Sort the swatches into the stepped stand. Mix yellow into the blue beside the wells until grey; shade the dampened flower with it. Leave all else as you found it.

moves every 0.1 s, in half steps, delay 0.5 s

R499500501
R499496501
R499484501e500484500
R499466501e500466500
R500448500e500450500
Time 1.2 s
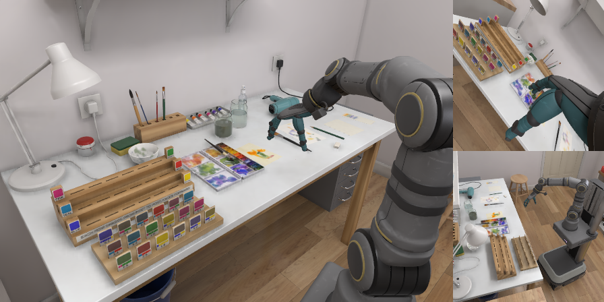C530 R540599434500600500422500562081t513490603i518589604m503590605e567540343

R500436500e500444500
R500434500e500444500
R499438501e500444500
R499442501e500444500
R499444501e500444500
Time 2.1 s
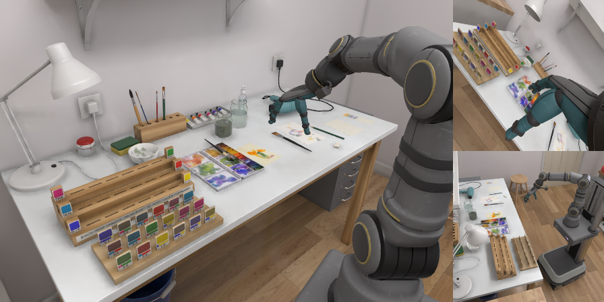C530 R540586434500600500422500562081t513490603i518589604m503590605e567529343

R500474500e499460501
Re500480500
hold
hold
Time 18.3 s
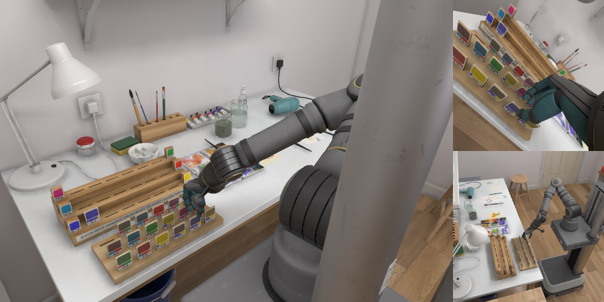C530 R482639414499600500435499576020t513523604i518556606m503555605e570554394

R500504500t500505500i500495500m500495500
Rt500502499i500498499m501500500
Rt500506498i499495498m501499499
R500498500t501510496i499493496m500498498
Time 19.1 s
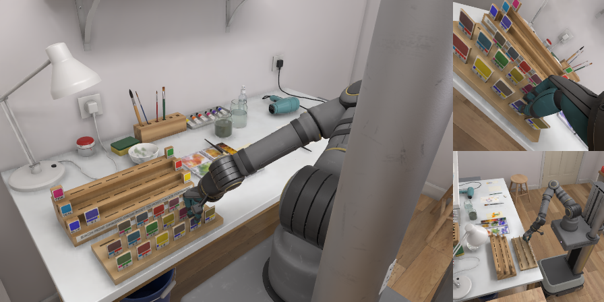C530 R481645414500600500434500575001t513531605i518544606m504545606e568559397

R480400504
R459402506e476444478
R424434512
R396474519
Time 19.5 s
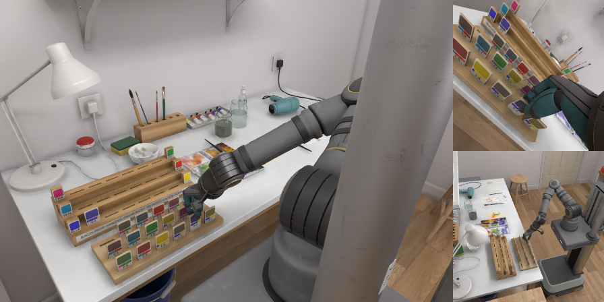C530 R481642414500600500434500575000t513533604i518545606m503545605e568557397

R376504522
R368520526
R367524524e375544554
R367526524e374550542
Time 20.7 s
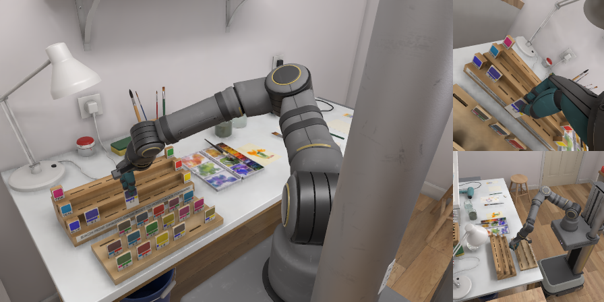C530 R436630422501600499434501575000t512533604i517544606m503545606e531555405

hold
R500500500
hold
hold
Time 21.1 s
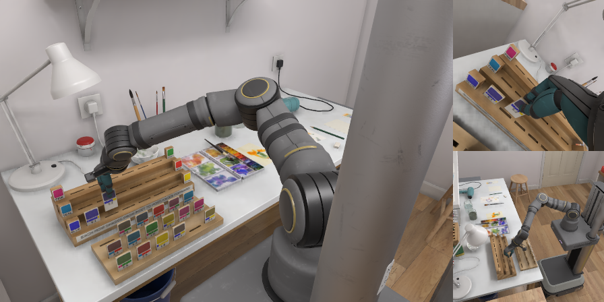C530 R422634424501600499434501575000t512533604i517544606m503545606e517562405

hold
R503500500503502500500
R506504497504502501500
R507508495506500503500i500491496m500495497
R508510494507500504500
R507510493509500505500
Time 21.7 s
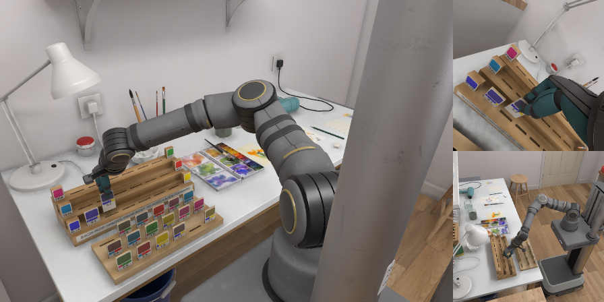C530 R422635425500600500434500575000t512533604i517544606m503545606e516563405

R507512493506500505500
R504512496
R503514500
R500514500
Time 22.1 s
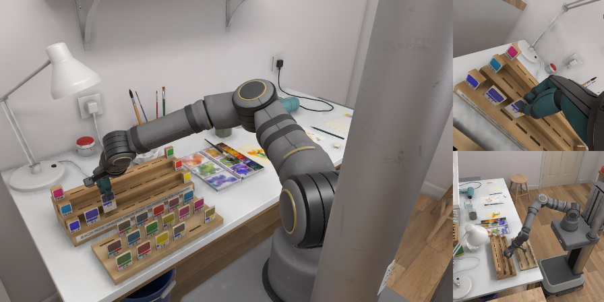C530 R422636424499600502434498575000t512532604i518544606m503544605e516563405

R500514500
R500514500
R501514501
hold
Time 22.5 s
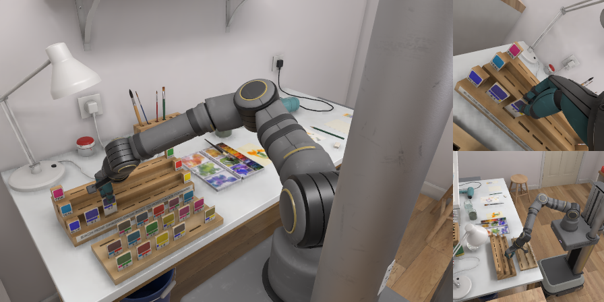C530 R423638423497600505434494575000t512532604i518544606m503544605e517563405

hold
R500502500
hold
hold
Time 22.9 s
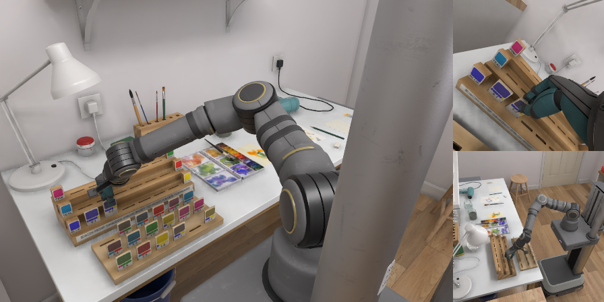C530 R423641423497600505434494575000t512532604i518544606m503544605e516564405

hold
Rt501506498i499495498m500498499
R501502501t500501500i500499500m500499500
Rt500499500i500501500m500501500
Rt500499500i500501500m500502500
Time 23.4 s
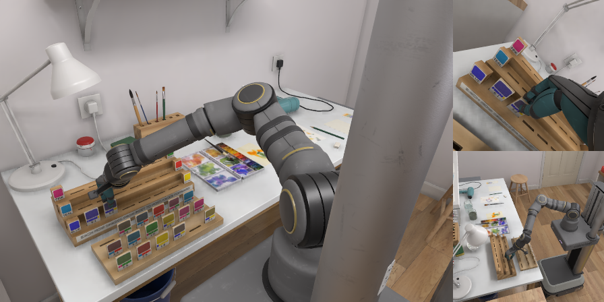C530 R423642423497600505434494575000t512532604i518544606m503544605e516565405

Rt500498500i500502500m500502500
R500498500t500498500i500503500m500503500
R500494500t500493500i500510500m500508500
R500484500m500509500
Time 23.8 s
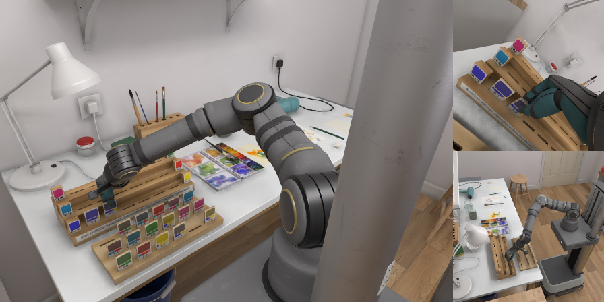C530 R423642423497600505434494575001t512531605i519545606m503545605e516565405

R503458500
R510434498
R536428487499500499500i499501500e542454498
R568444476e568452500
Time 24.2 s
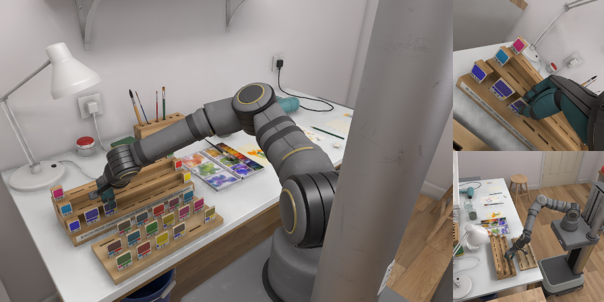C530 R423642423497600505434494575006t512529605i519547606m503548605e516565405

R595474465497500497500e584458501
R612500461497500497500e589464497
R617518458496500496500e590472496
R621526456494500497500
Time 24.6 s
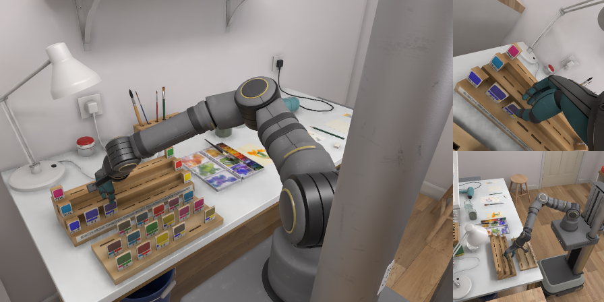C530 R424635423497600505434494575020t512523605i519555606m503556605e517562405

R621528456494500497500
R620528455494500497500
R614528458496500496500
R603524461496500496500
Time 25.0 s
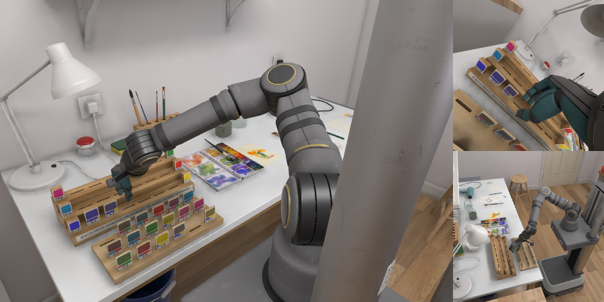C530 R439631418497600504434495575020t512523605i518556606m503556605e529555405

R579520470
R556514478
R531508487
R515504495499500499500
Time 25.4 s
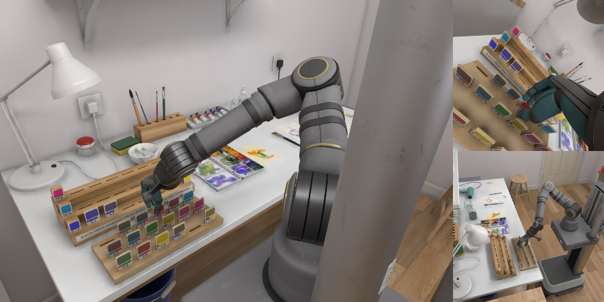C530 R458635411498600502434497575020t512523605i518556606m503556605e544551403

hold
hold
R499500501
hold
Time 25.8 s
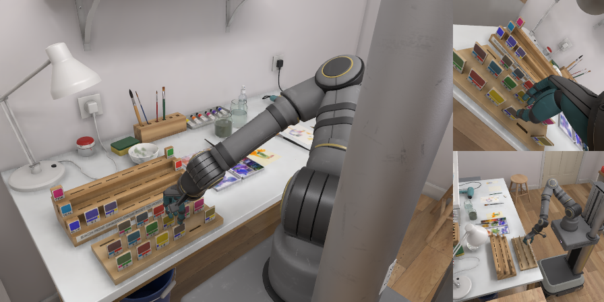C530 R471638406500600501434499575020t512523605i518556606m503556605e555549399

hold
hold
R497516503t500504500i500495500m501497500
R496532504t500506500i500493500m501495500
R496540504t500506500i500492499m500495500
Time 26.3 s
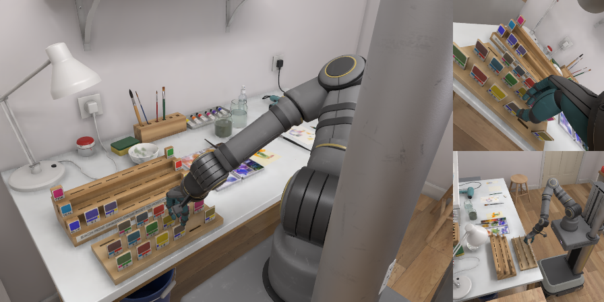C530 R472639405500600500434500575020t512523605i518556606m503556605e556549399

R497534503t500506500i500492499m500495500
R499522501500502500500t500505500i500493500m500495500
Rt500506500i500495500m500495500
Rt500503500i500497500m500494500
